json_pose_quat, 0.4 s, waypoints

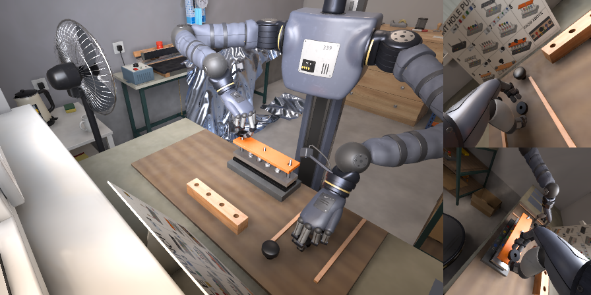R 442 -100 148, 0 0 -100, 13 99 0, 24, tips 15 27 124, 23 65 125, 6 66 125, -10 41 59, -22 41 53. L 624 203 38, 0 0 -100, -98 18 0, 38, tips 15 -21 124, 23 -73 125, 6 -74 125, -10 -40 66, -21 -39 60. Base. Camera 1083 280 596, -67 -48 -57, -58 81 -1
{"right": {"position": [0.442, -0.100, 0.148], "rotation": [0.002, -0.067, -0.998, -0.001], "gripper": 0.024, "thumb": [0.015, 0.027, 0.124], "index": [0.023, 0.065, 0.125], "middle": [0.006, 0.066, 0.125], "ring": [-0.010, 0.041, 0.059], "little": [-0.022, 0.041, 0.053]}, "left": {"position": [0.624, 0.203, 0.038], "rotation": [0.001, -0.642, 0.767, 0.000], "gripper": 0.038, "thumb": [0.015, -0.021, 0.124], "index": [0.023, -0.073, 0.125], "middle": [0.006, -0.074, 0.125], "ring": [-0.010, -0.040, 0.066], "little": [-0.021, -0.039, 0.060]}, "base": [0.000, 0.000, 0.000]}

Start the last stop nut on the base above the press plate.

{"right": {"position": [0.442, -0.100, 0.140], "rotation": [-0.003, -0.072, -0.997, -0.003], "gripper": 0.009, "thumb": [0.015, 0.033, 0.123], "index": [0.023, 0.063, 0.125], "middle": [0.006, 0.064, 0.124], "little": [-0.021, 0.040, 0.054]}, "left": {"position": [0.622, 0.201, 0.028], "gripper": 0.027, "thumb": [0.015, -0.027, 0.124], "index": [0.023, -0.067, 0.125], "middle": [0.006, -0.066, 0.125]}, "base": [0.000, 0.000, 0.001]}
